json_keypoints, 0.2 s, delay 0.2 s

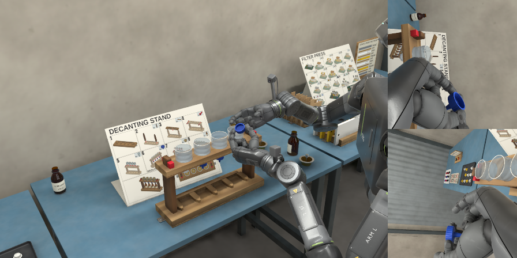R 429 -58 374, 17 96 23, 92 -8 -38, 47, tips 15 4 124, 15 89 126, 6 44 74, -10 40 66, -21 40 60. L 437 -11 356, 28 -88 39, -93 -15 32, 15, tips 15 -25 124, 15 -64 126, 7 -45 63, -11 -43 56, -22 -42 51. Base. Camera 339 1061 910, 20 -87 -45, -98 -20 -4
{"right": {"points": [408.4, -172.9, 346.7, 398.0, -55.3, 386.7, 459.9, -60.3, 361.2], "thumb": [15.2, 4.3, 124.1], "index": [14.9, 89.2, 125.7], "middle": [6.0, 43.7, 73.9], "ring": [-9.6, 39.8, 65.9], "little": [-21.4, 39.5, 59.5]}, "left": {"points": [403.6, 94.2, 308.4, 420.6, -13.6, 361.3, 453.3, -8.3, 350.0], "thumb": [15.2, -24.7, 124.4], "index": [14.9, -64.4, 125.7], "middle": [6.9, -45.1, 63.3], "ring": [-10.5, -42.6, 55.9], "little": [-21.9, -41.9, 50.9]}, "base": [0.0, 0.0, 0.000]}

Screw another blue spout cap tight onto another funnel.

{"right": {"points": [419.2, -202.6, 374.7, 405.5, -78.7, 377.2, 467.3, -89.7, 352.7], "thumb": [14.6, 3.7, 124.4], "index": [14.4, 89.5, 125.8], "middle": [5.7, 43.6, 73.8], "ring": [-9.7, 39.8, 65.8], "little": [-20.9, 39.5, 58.9]}, "left": {"points": [390.7, 55.9, 240.2, 430.2, -53.9, 270.2, 448.1, -47.3, 263.8], "thumb": [17.1, -46.4, 118.3], "index": [18.4, -43.4, 118.6], "middle": [6.9, -45.1, 63.2], "ring": [-10.2, -42.5, 56.0], "little": [-21.4, -41.5, 51.5]}}
